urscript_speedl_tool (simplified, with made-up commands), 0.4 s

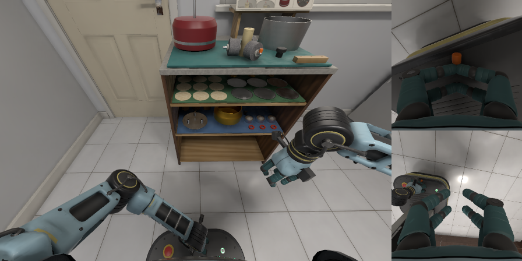R 253 404 176, 1 100 0, 98 -1 19, 21, tips 19 -19 131, 19 18 131, -19 18 131, -19 -18 131. L -2 801 35, -1 100 -4, 94 0 -34, 0, tips 19 5 108, 19 -6 108, -19 -4 108, -19 5 108. Base. Camera 1044, 0 73 68, 100 0 0

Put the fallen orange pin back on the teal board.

right: speedl(in_tool([0.000, 0.000, 0.000, 0.00, 0.00, 0.00]), a=5)
right: rq_move(208)
right: set_thumb([0.000, 0.000, 0.000])
right: set_index([0.000, 0.000, 0.000])
right: set_middle([0.000, 0.000, 0.000])
right: set_ring([0.000, 0.000, 0.000])
left: speedl(in_tool([0.009, 0.000, -0.003, 0.00, 0.00, 0.00]), a=5)
left: rq_move(255)
left: set_thumb([0.000, 0.000, 0.000])
left: set_index([0.000, 0.000, 0.000])
left: set_middle([0.000, 0.000, 0.000])
left: set_ring([0.000, 0.000, 0.000])
set_base([0.000, 0.000, 0.000])
